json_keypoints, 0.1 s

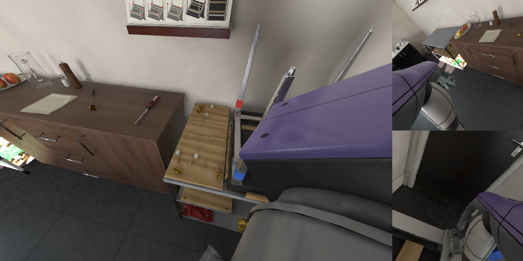R -141 -566 97, 1 -4 -100, -95 -30 0, 9, tips 17 30 107, 18 62 109, 7 44 65, -10 42 57. L 435 408 590, 0 0 -100, -100 0 0, 96, tips 15 12 123, 21 -106 124, 4 -106 125, -13 -107 122. Base. Head -50 45. Camera 150 -62 533, 45 -54 -71, -77 -64 0
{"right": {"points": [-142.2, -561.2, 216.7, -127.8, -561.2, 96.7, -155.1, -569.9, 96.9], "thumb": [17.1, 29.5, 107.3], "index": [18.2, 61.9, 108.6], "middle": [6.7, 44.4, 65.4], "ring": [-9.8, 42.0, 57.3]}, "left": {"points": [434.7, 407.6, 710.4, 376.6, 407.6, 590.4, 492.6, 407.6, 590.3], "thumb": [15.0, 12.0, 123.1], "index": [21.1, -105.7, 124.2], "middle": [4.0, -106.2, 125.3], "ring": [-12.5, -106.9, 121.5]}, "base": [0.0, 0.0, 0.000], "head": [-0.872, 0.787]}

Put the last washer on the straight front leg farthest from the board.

{"right": {"points": [-142.5, -561.5, 215.7, -130.1, -562.1, 95.7, -153.4, -569.5, 95.8], "thumb": [16.5, 31.9, 105.4], "index": [19.0, 57.3, 106.4], "middle": [6.7, 44.1, 67.3], "ring": [-9.8, 41.5, 59.3]}, "base": [-0.1, 0.1, 0.000]}
